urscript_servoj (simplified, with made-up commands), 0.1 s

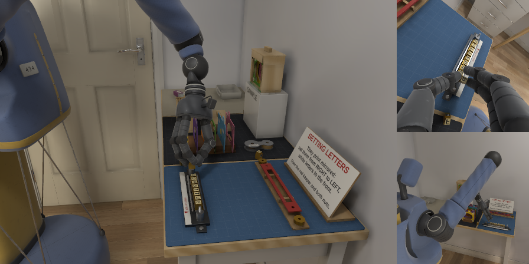R joints 129 14 -144 110 -75 15 -52, 732 -297 77, 3 -56 -83, -79 -52 33, 6, tips 0 -15 176, 15 10 175, -15 17 178. Torso joints 535. Base. Camera 793 -1012 481, -6 91 -41, 100 7 0
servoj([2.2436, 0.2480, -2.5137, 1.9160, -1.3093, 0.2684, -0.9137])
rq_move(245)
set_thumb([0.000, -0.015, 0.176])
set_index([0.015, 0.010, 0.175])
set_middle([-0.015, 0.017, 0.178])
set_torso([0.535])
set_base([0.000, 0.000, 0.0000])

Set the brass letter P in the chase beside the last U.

servoj([2.2182, 0.2319, -2.5306, 1.9079, -1.2942, 0.2464, -0.8914])
rq_move(255)
set_thumb([0.000, -0.008, 0.173])
set_middle([-0.015, 0.007, 0.174])
set_base([0.000, 0.000, 0.0003])
